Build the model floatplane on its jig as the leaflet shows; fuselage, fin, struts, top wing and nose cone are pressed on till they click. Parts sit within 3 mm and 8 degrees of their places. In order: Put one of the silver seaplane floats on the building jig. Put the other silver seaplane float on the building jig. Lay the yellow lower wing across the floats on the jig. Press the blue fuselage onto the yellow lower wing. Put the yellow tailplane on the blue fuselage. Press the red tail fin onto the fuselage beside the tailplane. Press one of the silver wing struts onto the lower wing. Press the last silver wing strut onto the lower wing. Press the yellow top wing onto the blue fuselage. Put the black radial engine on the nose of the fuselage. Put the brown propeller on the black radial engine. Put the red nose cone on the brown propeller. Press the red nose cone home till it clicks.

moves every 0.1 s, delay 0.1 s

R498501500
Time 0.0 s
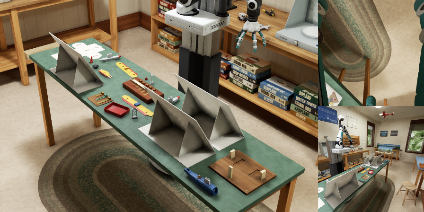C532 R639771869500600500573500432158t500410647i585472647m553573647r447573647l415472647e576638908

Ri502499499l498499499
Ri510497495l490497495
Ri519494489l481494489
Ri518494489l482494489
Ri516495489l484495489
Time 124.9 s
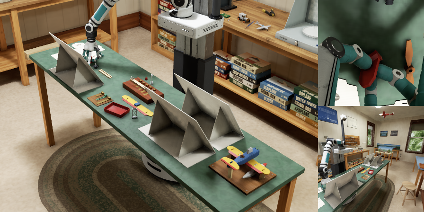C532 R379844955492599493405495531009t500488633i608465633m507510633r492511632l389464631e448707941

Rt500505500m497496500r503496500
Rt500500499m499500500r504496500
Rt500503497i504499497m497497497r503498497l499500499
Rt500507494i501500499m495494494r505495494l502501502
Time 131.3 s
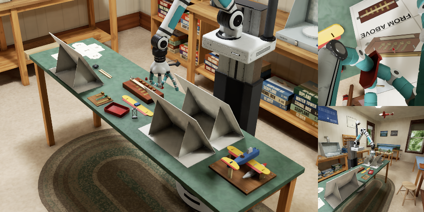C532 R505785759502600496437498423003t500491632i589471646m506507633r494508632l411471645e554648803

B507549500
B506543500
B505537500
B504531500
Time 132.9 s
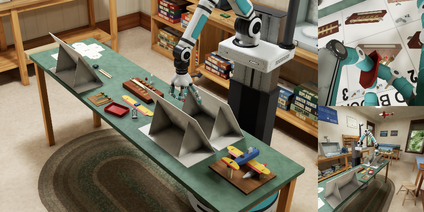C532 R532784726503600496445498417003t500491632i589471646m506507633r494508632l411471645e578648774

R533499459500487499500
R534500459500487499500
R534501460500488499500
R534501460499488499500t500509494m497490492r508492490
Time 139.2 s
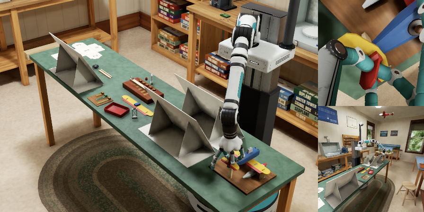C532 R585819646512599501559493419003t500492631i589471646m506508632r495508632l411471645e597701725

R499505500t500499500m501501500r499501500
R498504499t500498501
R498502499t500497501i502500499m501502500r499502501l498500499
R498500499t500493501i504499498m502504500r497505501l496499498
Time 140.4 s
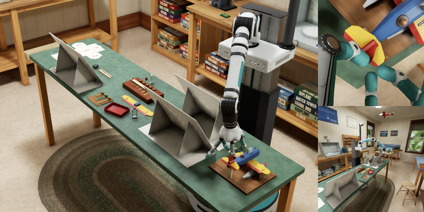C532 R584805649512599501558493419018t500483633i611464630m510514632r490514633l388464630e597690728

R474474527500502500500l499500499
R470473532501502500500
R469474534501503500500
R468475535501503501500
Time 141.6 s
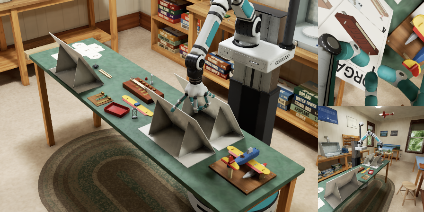C532 R545777696509600500544496410018t500483633i613463629m510514632r490514633l387463629e584654758

R468497544501506501500
R468498544501506502500
R468500544501506502500
R468500544501505501500
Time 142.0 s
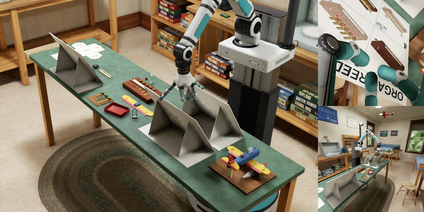C532 R532775716507600499536497407018t500483633i613463629m510514632r490514633l387463629e580649769

R468500544501505501500
R468501543501505501500
R469502544501505501500
R468502544501504501500
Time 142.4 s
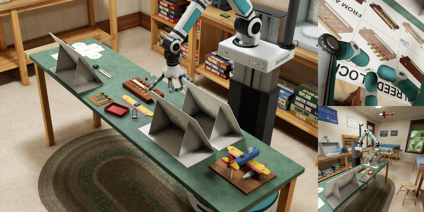C532 R518775735506600499528498404018t500483633i613463629m510514632r490514633l387463629e576647777

R468503543501504502500
R467504543501504502500
R467506542501504501500
R465510541501504501500
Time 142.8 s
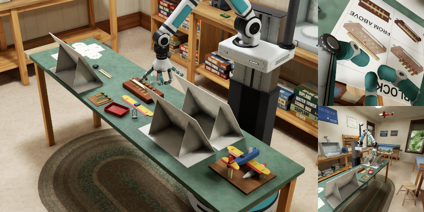C532 R504776754504600500523499403018t500483633i613463629m510514632r490514633l387463629e570648785

R464514539501505501500
R463519535501505501500
R463524530500504502500
R463531523500504502500
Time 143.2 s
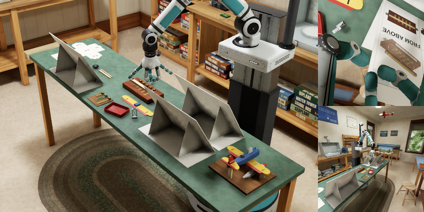C532 R489782771503600500516499401018t500483633i613463629m510514632r490514633l387463629e561653791

R463537517501504501500
R465542509501504501500
R468544504500504502500
R472541501500503502500
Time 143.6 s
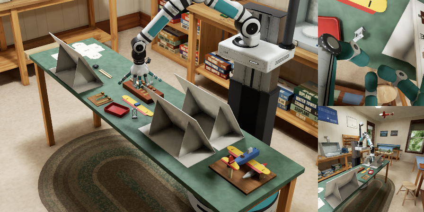C532 R474798778502600500510500401018t500483633i613463629m510514632r490514633l387463629e547668793

R476536500500503502500
R481530499
R486524498500502501500
R493520497
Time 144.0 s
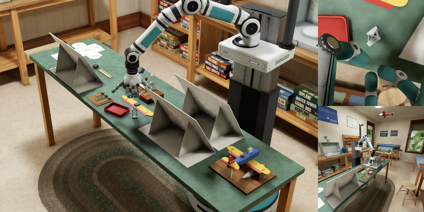C532 R465812778501600500506500400018t500483633i613463629m510514632r490514633l387463629e539683793

R499518497
R501511498
R500505498
hold
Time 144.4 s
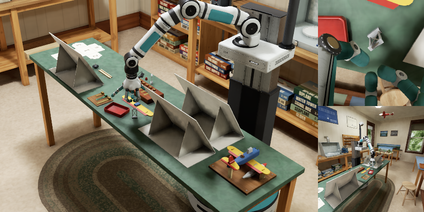C532 R464817778500600500505500400018t500483633i613463629m510514632r490514633l387463629e537689792

hold
R501509498500498500500
R504517498500497500500
R504521497500497500500
R503521497
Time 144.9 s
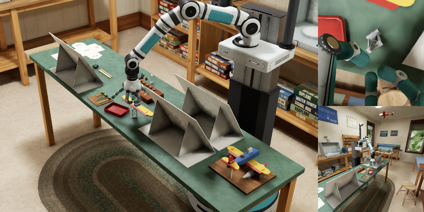C532 R465821778500600500508500400018t500483633i613463629m510514632r490514633l387463629e536690792

R501520498
R501519499
R500515499
R499510499
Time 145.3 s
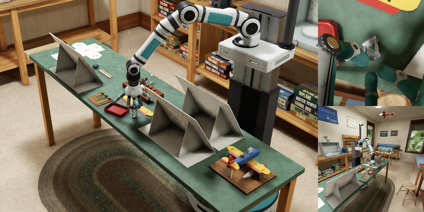C532 R466829777500600500509500400018t500483633i613463629m510514632r490514633l387463629e535696791

hold
hold
hold
hold
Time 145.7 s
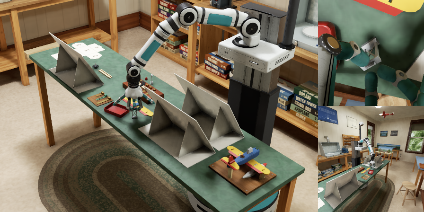C532 R466831777500600500509500400018t500483633i613463629m510514632r490514633l387463629e534697791

Rt500502500m499499500r501499500
Rt500505500m497496500r503496500
Rt500505500
Rt500505500m497496500r503496500
Rt500505500m497496500r503496500
Rt500505500m497496500r503496500
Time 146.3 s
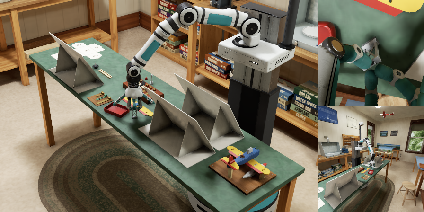C532 R466831777500600500509500400009t500488633i613463629m507510633r493510633l387463629e534697791

Rt500505500m496496500r503495500
Rt500505500m495495501r505495501
Rt500501498m498498497r502498497
Rt500504495i497501502m496497494r503497494l504501504
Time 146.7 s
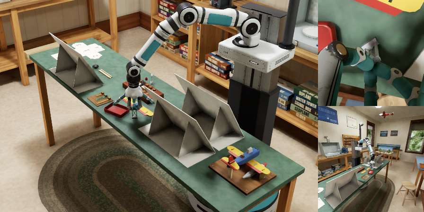C532 R466830777500600500509500400002t500492634i613463629m507507635r494508636l387463629e534697791

Ri493502506r503496493l506502505
Rr504496495l506502505
Ri494502505m496496496l506502505
Ri494502505l506502505
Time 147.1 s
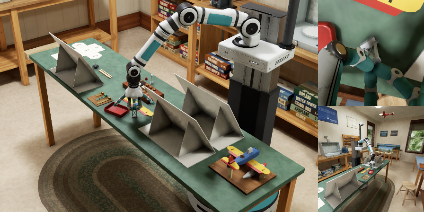C532 R466831777500600500509500400003t500492632i608465634m507508634r494508634l393465634e534697791

Ri494502505l506502505
R499500499i494502504l506502504
R498493499i495502504l506502504
R499484499
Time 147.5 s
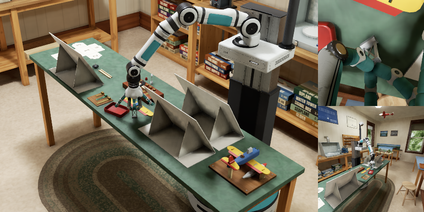C532 R466831777500600500509500400003t500492632i601467639m507508634r494508634l399467639e534697791

R501479499500499500500i497501502l505501503
R505477499i501500500
R510470500500498499500
R515462500500497499500
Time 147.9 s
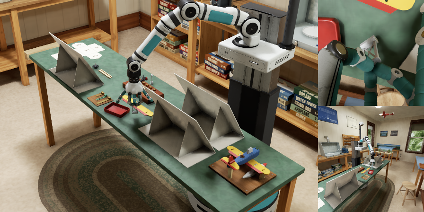C532 R467822777500600500510500401003t500492632i597469642m507508634r494508634l405469643e537689791

R519455500500497500500i500500499l501501501
R522453499500497499500i498500501
R524453496500497499500i496501502
R527455492500496499500i495502503l499500499
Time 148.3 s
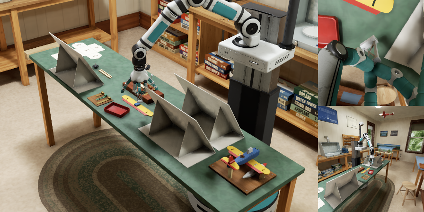C532 R476802778500600499515499401003t500492632i598468641m507508634r494508634l406469643e545671793

R532460486500496499500
R535466480500496498500
R538472474500496498500i497501501m496496497l502500501
R539477469500496499500
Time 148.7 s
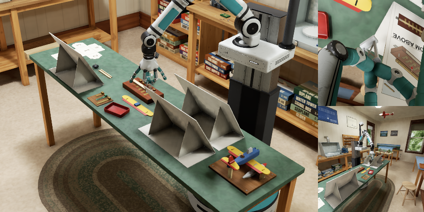C532 R490784772500600499520499402003t500492632i593470644m507508634r494508634l405469643e559654792

R540482466500496499500
R540486465500496499500i498500501r503496496
R539489464500496499500
R539492462499496499500
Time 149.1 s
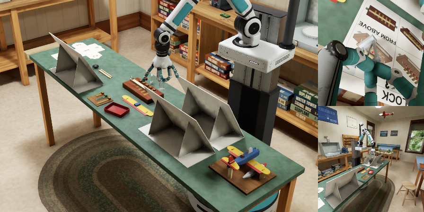C532 R508775759500600499526499403003t500492632i591471644m507508634r494508634l408470644e573645789

R539494461499497499500
R539496461499497499500
R539498461499496499500
R538499461500496499500
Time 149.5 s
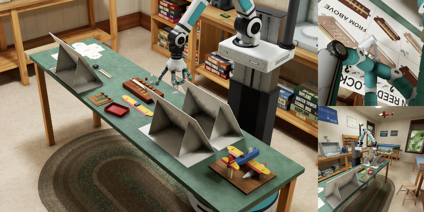C532 R525772742501600498531498405003t500492632i589471645m507508634r494508634l408470644e583641784

R538499461500497499500
R539500460499497499500
R539502460499496499500
R538504461499496499500
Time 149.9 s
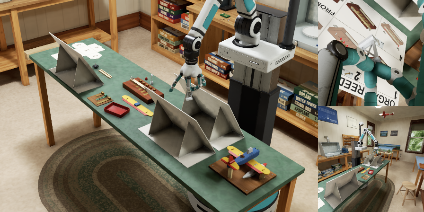C532 R543771726501600498536498407003t500492632i589471645m507508634r494508634l408470644e590640779

R538506461499497499500
R538507460499497499500
R538509460499496499500
R537510461499496499500
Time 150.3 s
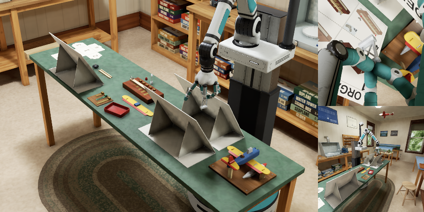C532 R561772709502600498541497409003t500492632i589471645m507508634r494508634l408470644e595641771

R537512462499496499500
R537515462499496499500
R536517462499496499500
R536517461499496499500
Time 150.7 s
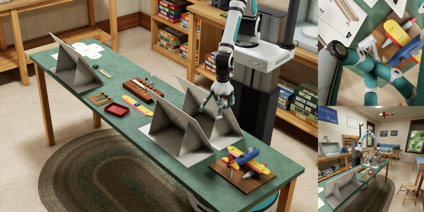C532 R578777692503600497546496411003t500492632i589471645m507508634r494508634l408470644e600646761

R536518461499496499500
R535519462499496499500t500505496r503497497
R535520463499496499500
R535520463498496499500
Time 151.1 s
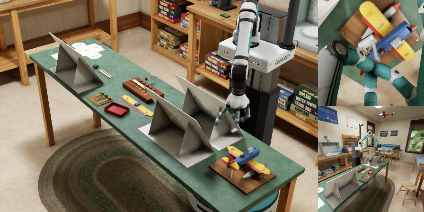C532 R594784676503600497551496414003t500492632i589471645m507508634r494508634l408470644e606655749

R534522463498496500500
R533523463499496500500
R531524464499496499500
R528524467498496499500
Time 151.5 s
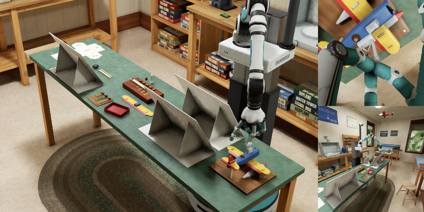C532 R610793660504600496557495418003t500493632i589471645m507508634r494508634l408470644e612667738

R523523472498496499500
R519521477
R512519485499498500500
R506518491
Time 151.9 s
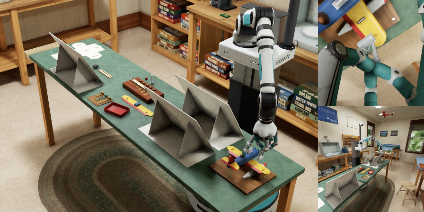C532 R621803647505600496560494421003t500493632i589471645m507508634r494508634l408470644e618680729

R501520496
R499521498
R498514499
R498505499
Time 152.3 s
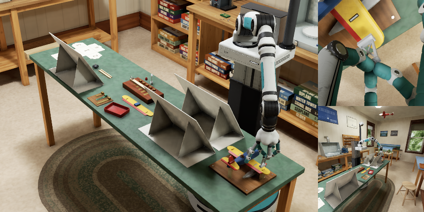C532 R623811645504600495562493421003t500493632i589471645m507508634r494508634l408470644e619687727

hold
hold
R499501500498500497500
R499501501496500495500
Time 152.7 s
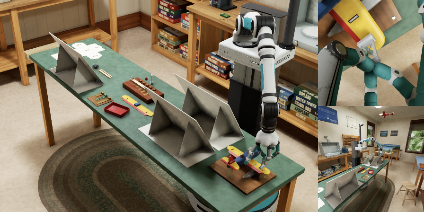C532 R623812645504600495562493422003t500493632i589471645m507508634r494508634l408470644e619688726

R498500501496500495500
R499499500497500495500
R499500500498500496500
R499501501498500497500
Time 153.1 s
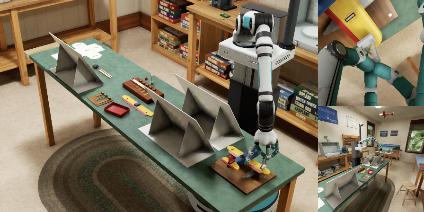C532 R624812645511599489561485422003t500493632i589471645m507508634r494508634l408470644e617685727

hold
hold
hold
R498502499
R498504499
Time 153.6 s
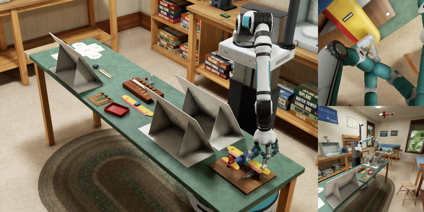C532 R624812646514598488560482422003t500493632i589471645m507508634r494508634l408470644e616684728

R498506500
R499506500499500499500
R499506499
R498507499
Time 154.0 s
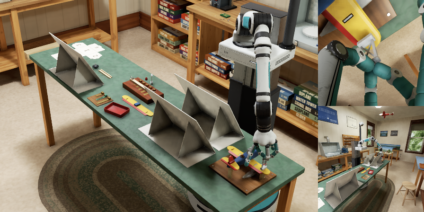C532 R624813645514598487560481423003t500493632i589471645m507508634r494508634l408470644e616685727

R498507500
hold
R499502499
R499502499
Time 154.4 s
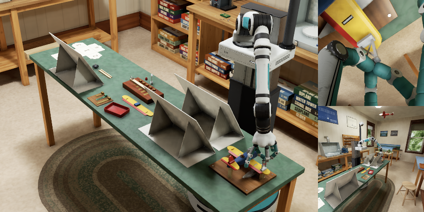C532 R624815646515598487560481423003t500493632i589471645m507508634r494508634l408470644e615686727

hold
hold
R499504500
R499507500
R499508500m496497496r503497498
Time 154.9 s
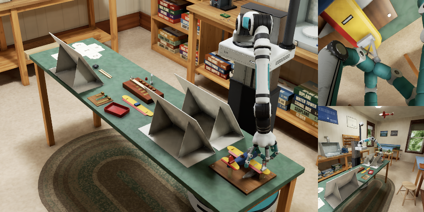C532 R624815645515598487560481423003t500493632i589471645m507508634r494508634l408470644e616686727

R498510500
hold
hold
Rt500503498m496495496r504495496
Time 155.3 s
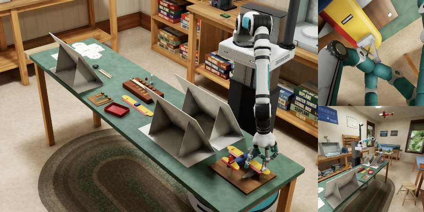C532 R624816645515598486560480423003t500493631i589471645m507509634r494509633l408470644e615687727

hold
hold
R499507501t500502499m498498498r502497498
R499506501t500501500m500500501r500500501
R498505501t500499500m500501500r500501500
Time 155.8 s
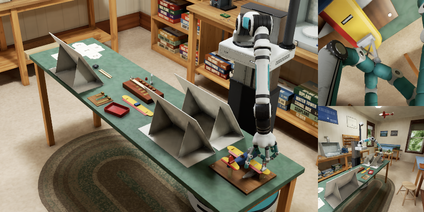C532 R624816645514598486560480423004t500493631i589471645m507508633r494509633l408470644e615687727

R498504501r499501500
R499503500t500498500m501502500
R499501500r498502501
R499500500t500494501i502500499m503505501r496506502l499500499
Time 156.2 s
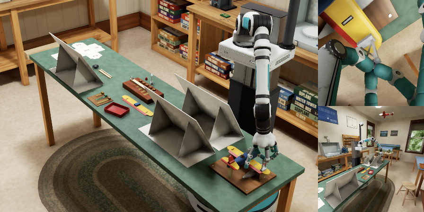C532 R624816645514598487560481423005t500491631i589471645m508509633r493509632l408470644e615687727

R499498500t500492501i512496493r495507501l489497493
R499490499i513496492m502503500l487496492
R498482499t500497501i513496492r499501500l487496491
R497480501501501500500i512496491l490497492
